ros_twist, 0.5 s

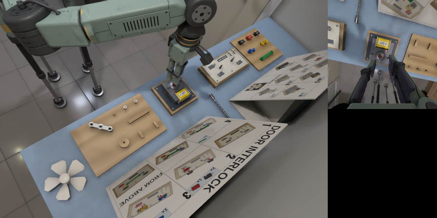R 696 368 126, 6 2 -100, 43 -90 1, 33. Camera 979 96 642, -32 31 -90, 42 89 16

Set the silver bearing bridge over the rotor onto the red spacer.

twist: {linear: {x: 0.026, y: -0.156, z: 0.013}, angular: {x: 0.21, y: -0.35, z: -0.58}}
gripper: {position: 0.093}
